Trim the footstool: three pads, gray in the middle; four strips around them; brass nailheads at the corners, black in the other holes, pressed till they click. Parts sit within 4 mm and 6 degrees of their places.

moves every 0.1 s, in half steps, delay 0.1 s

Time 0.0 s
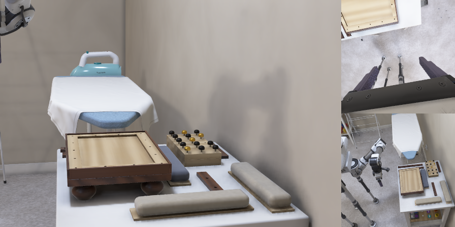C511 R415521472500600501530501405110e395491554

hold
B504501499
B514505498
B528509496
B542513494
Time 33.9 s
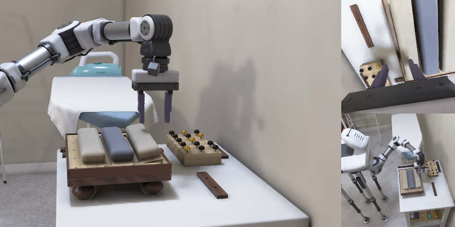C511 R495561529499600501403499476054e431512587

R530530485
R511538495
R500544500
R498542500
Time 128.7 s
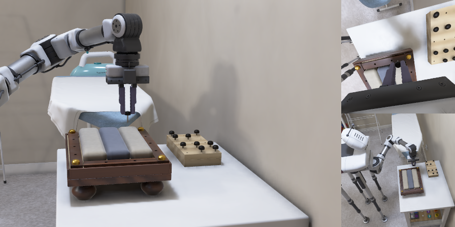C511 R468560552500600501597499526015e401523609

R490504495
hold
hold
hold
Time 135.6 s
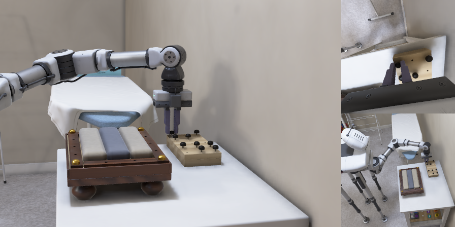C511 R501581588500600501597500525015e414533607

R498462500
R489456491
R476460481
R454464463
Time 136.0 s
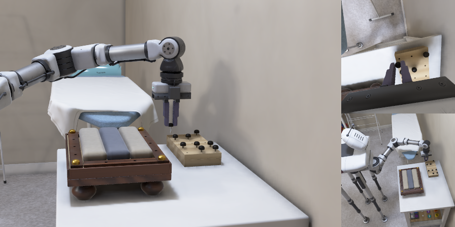C511 R498573586500600501597500525015e412529607

R433468449
R420472437
R413476432498500500500
R411478428
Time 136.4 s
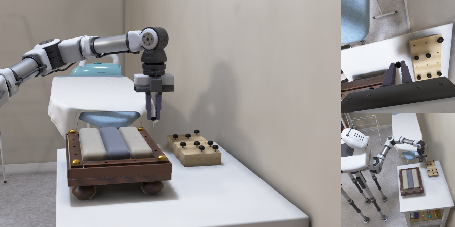C511 R482567573500600501597499525015e402524610

R409480428
R411484428
R411486430
R413486430
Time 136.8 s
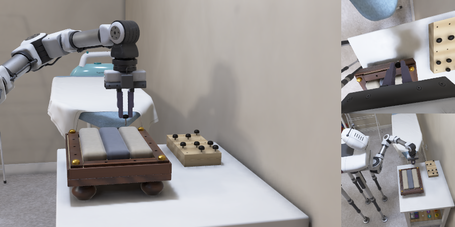C511 R464564558501600501597499525015e393521611

R419488435
R439492451
R461494470
R481496486
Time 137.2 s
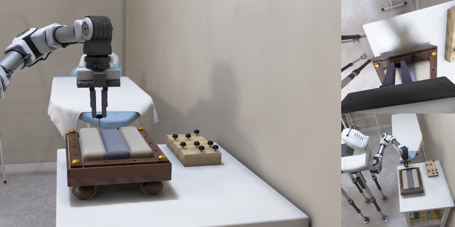C511 R450562548500600501597499525015e388518611

hold
R500500498
hold
hold
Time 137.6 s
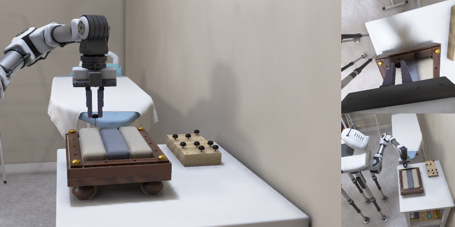C511 R450561547500600501597500525015e388518610

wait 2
R502506498
R504512496
R502522498
R498528502
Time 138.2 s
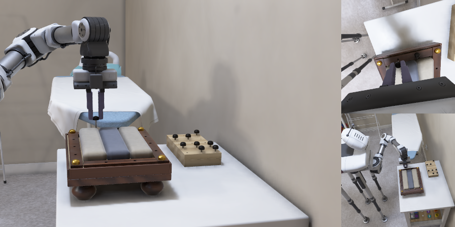C511 R450564546500600501597500525015e389518611

R498528504
R498526502
R500522500
R500518500
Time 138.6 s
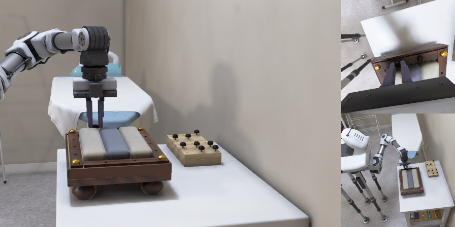C511 R450570547500600500597500525015e389521612

R500512500
hold
hold
R500514500
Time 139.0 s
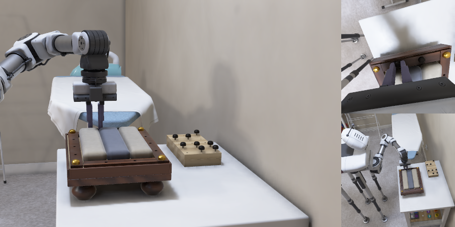C511 R450571547500600500597500525015e389522612

R500524500
R500526500
R500520500
R500508500
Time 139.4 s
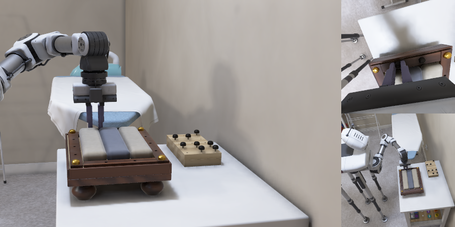C511 R450572547500600501597500525016e389522612

R500496500500502500510
R500494500
R500494500500500500500
hold
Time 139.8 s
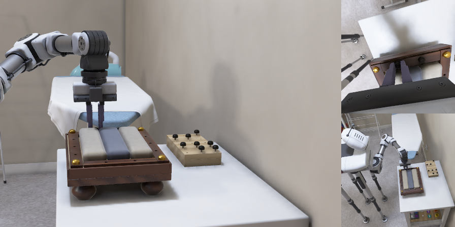C511 R450571547500600501597500525026e389522612

hold
hold
R500488500
R500480500500500500481
R500484500
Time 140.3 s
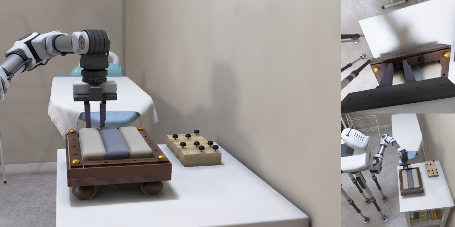C511 R450569547500600501597500525026e389521612

hold
hold
hold
hold
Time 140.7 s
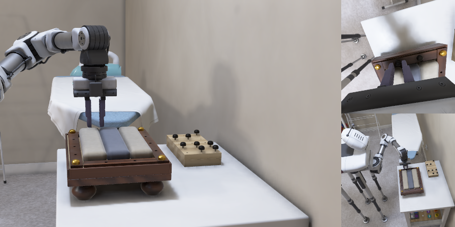C511 R450568547500600501597500525007e389521611

hold
R500508500
R500518500
R500524500
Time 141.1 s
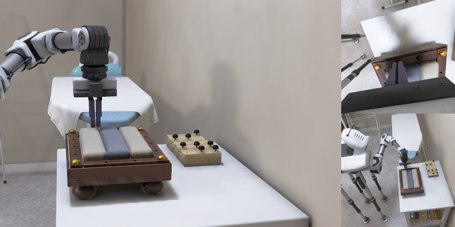C511 R450569547500600501597500525003e389521612

R500530500
R500530500
hold
hold
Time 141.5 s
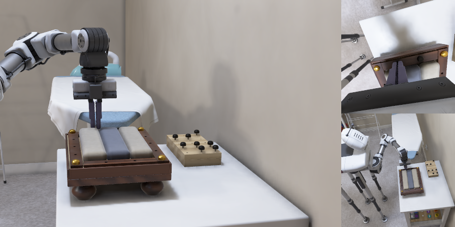C511 R450569547501600501597499525003e389521612

R500504500
R502482500500500502523
R512468505
R523464513
R548478525
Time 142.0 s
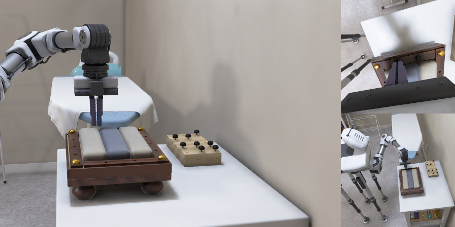C511 R451565548500600501597500525012e390519611

R571492536
R584504543
R590512546
R594518546
